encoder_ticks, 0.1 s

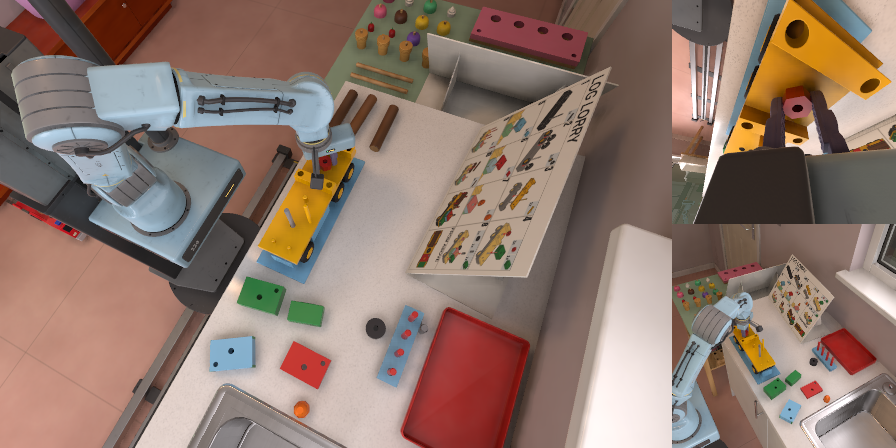R joints 15 28 56 110 -46 67 -97, 460 197 91, 0 0 -100, 75 66 0, 27. Torso joints 484. Base. Camera 709 -151 769, -21 32 -92, 90 42 -6
2220,2371,2682,3294,1523,2807,949,27,484,0,0,2048

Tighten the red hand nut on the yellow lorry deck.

2168,2345,2611,3295,1576,2784,1222,0,483,0,0,2048
